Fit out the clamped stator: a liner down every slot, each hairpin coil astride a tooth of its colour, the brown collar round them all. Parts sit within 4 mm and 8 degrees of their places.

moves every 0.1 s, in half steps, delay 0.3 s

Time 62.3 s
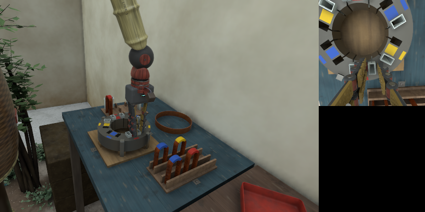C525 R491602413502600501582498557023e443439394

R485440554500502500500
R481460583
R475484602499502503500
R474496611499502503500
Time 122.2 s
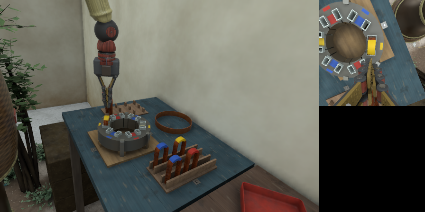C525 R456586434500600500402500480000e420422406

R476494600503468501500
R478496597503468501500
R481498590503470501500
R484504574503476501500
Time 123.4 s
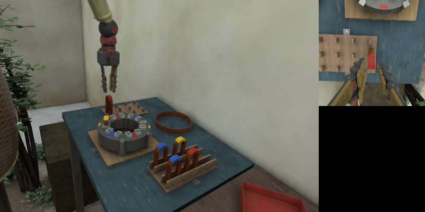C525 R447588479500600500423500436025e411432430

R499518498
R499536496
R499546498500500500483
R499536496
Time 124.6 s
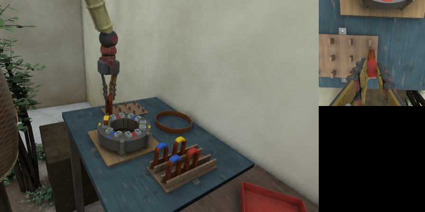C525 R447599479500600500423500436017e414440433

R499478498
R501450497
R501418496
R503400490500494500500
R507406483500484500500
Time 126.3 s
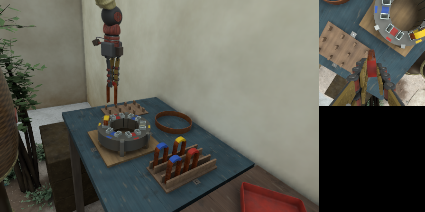C525 R455575464500600500472500404017e412420417

R514494463500462500500
R516494462499462498500
R517494464499462498500
R516496462500462500500
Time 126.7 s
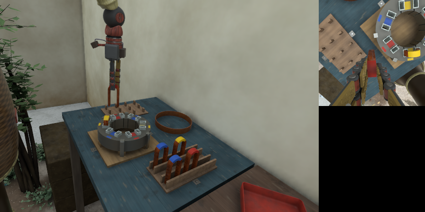C525 R458575456500600500500500400017e415419413

R514494463500462500500
R514496463500462500500
R514496467500466500500
R513498470500470500500
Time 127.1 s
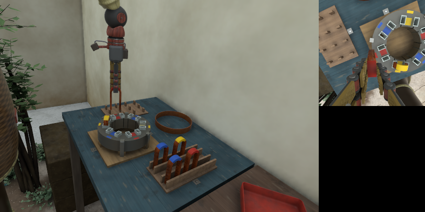C525 R462575449500600500528500404017e417419409

R511496477499478498500
R505496485499488498500
R502496493500494500500
hold
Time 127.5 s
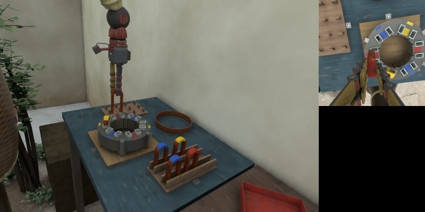C525 R465575442500600501552501414017e419418406

hold
hold
R499498496
R499502496
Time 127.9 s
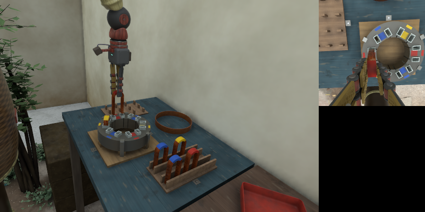C525 R466576441500600500557500418017e419418405

R499504496
R499504496
R499508496
R499512496
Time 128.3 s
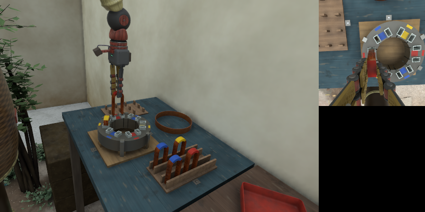C525 R466577441500600500557500418017e419419405

R499514498
R499514496500500500510
R499510496500500500508
R499502496
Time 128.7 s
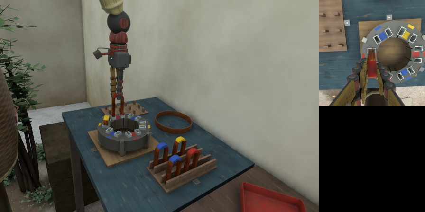C525 R466579441500600500557500418017e420420406

hold
hold
hold
hold
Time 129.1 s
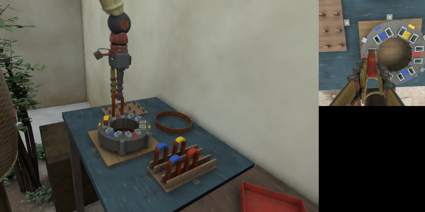C525 R466580441500600500557500418017e421421406

R497494497
hold
hold
hold
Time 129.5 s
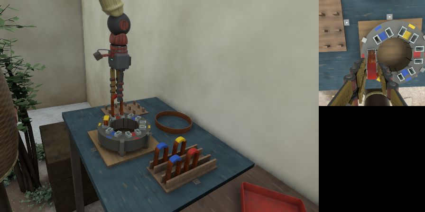C525 R466580441500600500557500418025e421421406

R501494497
R501482496
R499470496
R497470497
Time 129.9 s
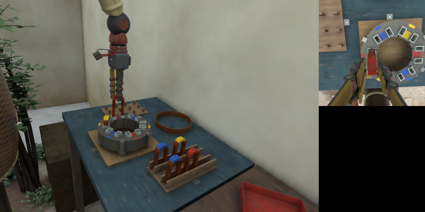C525 R466580441500600500557500418025e421421406

R497478499500500500475
R500486500
R499494503
R497498503
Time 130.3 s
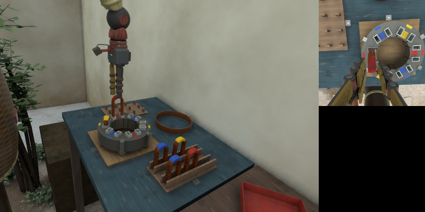C525 R466576441500600500557500418025e419418405

R497498503
R498496501500500500500
hold
hold
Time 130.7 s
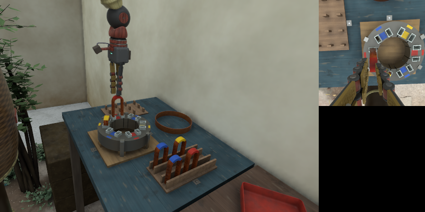C525 R465575442500600500557500418011e418418405

R499504496
R499512496
R499522496
R501526496
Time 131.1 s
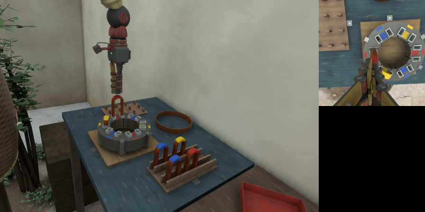C525 R465575442500600500557500418000e418418405

R501534496
R501544496
R499546498
R497544497
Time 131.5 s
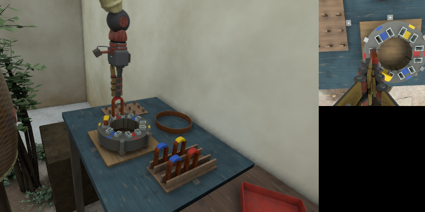C525 R465578442501600500557500418000e420420406

R496542495
R496542495
R498542494
R498542494
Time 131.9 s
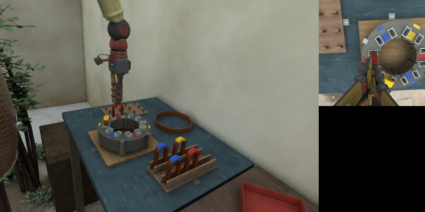C525 R466585442500600500557500418000e423425409

R498538494
R494530494
R501498497500500500510
R499496496500500500505
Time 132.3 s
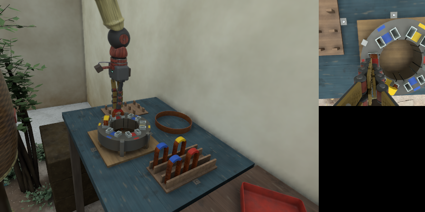C525 R466593442500600500557500418000e426430411

hold
hold
hold
hold
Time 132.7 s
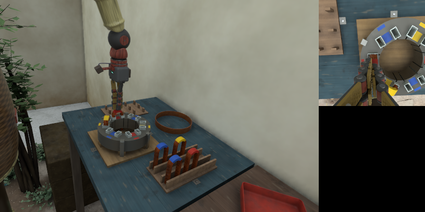C525 R466593442500600499557500418000e426431411

R499492496
R499478496
R502464495
R510458486
R523462470
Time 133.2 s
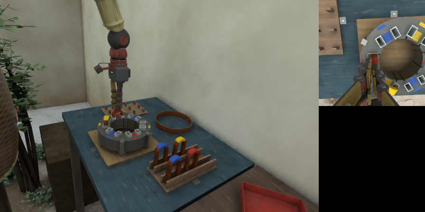C525 R466593442500600500557500418000e426431411

R545476448
R562492429500500500525
R572500417
R575498414500500500500
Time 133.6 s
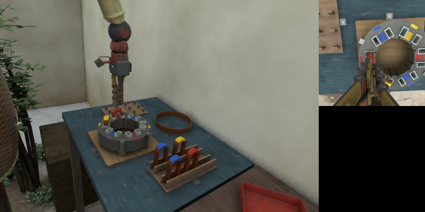C525 R468585439500600500557500418000e424425407

R573496412
R571496413
R573498414
R576496415
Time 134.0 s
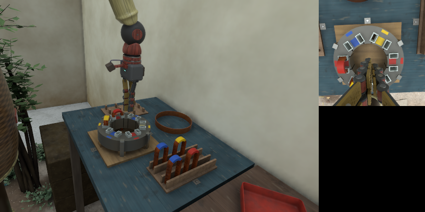C525 R483585423500600500557500418000e432426397

R573498414
R570500417
R563506426
R551510441499500498500
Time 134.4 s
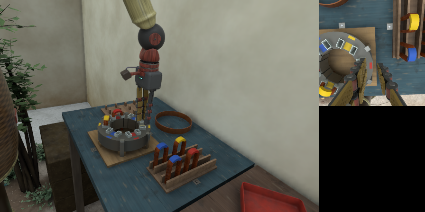C525 R499585405500600501557501418025e441430386

R530512464
R513510483
hold
hold
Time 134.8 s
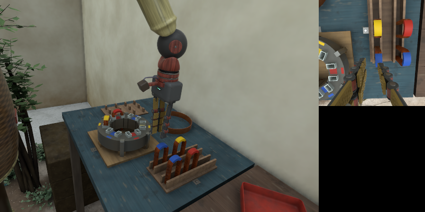C525 R513587389499600501557501418025e448435376

R496496501
R496504501
R498514501
R496528501
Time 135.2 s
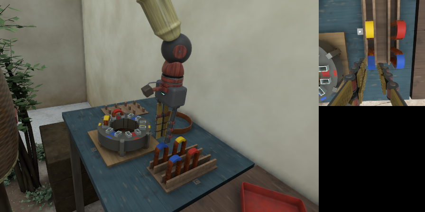C525 R515588387500600500557500418025e449437375

R496542501500498500483
R496538501
R496522501
R496506501
